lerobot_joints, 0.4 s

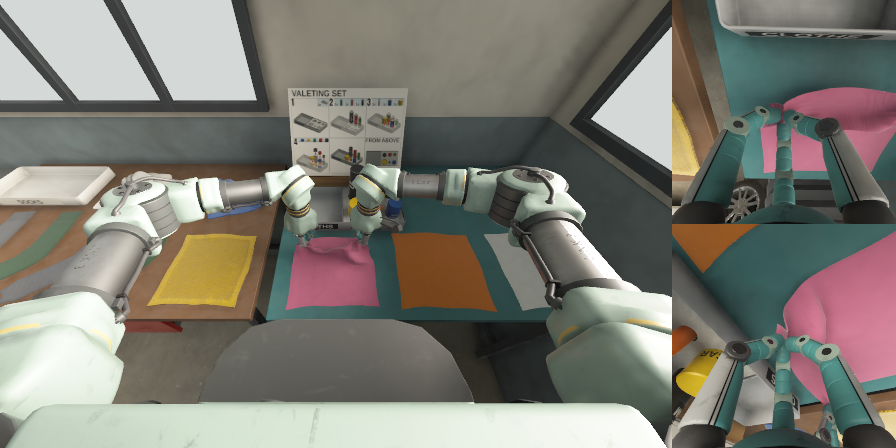R joints 80 22 -99 91 -131 90 103, 528 -84 76, 8 0 -100, -52 85 -4, 0, tips 0 -8 146, 4 7 146, -4 1 145. L joints 76 25 -93 93 -137 96 -18, 523 98 76, 8 0 -100, 52 -85 4, 2, tips 0 7 147, 11 -6 147, -6 -4 147. Torso joints 442. Base. Head 0 50. Camera 105 0 653, 64 0 -77, 0 -100 0
{"right_j1.pos": 80.0, "right_j2.pos": 22.4, "right_j3.pos": -99.4, "right_j4.pos": 90.6, "right_j5.pos": -130.7, "right_j6.pos": 89.6, "right_j7.pos": 103.3, "right_grip.pos": 0, "right_thumb_x.pos": 0.0, "right_thumb_y.pos": -8.2, "right_thumb_z.pos": 146.4, "right_index_x.pos": 4.1, "right_index_y.pos": 6.6, "right_index_z.pos": 145.8, "right_middle_x.pos": -3.6, "right_middle_y.pos": 0.6, "right_middle_z.pos": 145.3, "left_j1.pos": 75.7, "left_j2.pos": 24.8, "left_j3.pos": -92.9, "left_j4.pos": 92.7, "left_j5.pos": -137.3, "left_j6.pos": 96.2, "left_j7.pos": -18.0, "left_grip.pos": 1, "left_thumb_x.pos": 0.0, "left_thumb_y.pos": 7.3, "left_thumb_z.pos": 147.2, "left_index_x.pos": 10.6, "left_index_y.pos": -6.1, "left_index_z.pos": 147.5, "left_middle_x.pos": -6.5, "left_middle_y.pos": -3.8, "left_middle_z.pos": 146.6, "t1.pos": 441.9, "forward.pos": 0.0, "left.pos": 0.0, "turn_left.pos": 0.0, "pan.pos": -0.1, "tilt.pos": 49.9}

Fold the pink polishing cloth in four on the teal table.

{"right_j1.pos": 82.2, "right_j2.pos": 25.7, "right_j3.pos": -100.4, "right_j4.pos": 104.7, "right_j5.pos": -139.4, "right_j6.pos": 91.6, "right_j7.pos": 114.5, "right_grip.pos": 20, "right_thumb_x.pos": 0.0, "right_thumb_y.pos": 15.2, "right_thumb_z.pos": 130.9, "right_index_x.pos": -20.7, "right_index_y.pos": -12.3, "right_index_z.pos": 123.8, "right_middle_x.pos": 22.6, "right_middle_y.pos": -13.3, "right_middle_z.pos": 122.7, "left_j1.pos": 77.4, "left_j2.pos": 28.2, "left_j3.pos": -94.0, "left_j4.pos": 106.6, "left_j5.pos": -145.0, "left_j6.pos": 98.4, "left_j7.pos": -7.8, "left_grip.pos": 20, "left_thumb_x.pos": 0.0, "left_thumb_y.pos": -18.2, "left_thumb_z.pos": 130.3, "left_index_x.pos": -20.9, "left_index_y.pos": 11.8, "left_index_z.pos": 122.0, "left_middle_x.pos": 22.2, "left_middle_y.pos": 12.8, "left_middle_z.pos": 121.8, "t1.pos": 441.9, "forward.pos": -0.1, "left.pos": 0.0, "turn_left.pos": 0.0, "pan.pos": -0.1, "tilt.pos": 49.9}
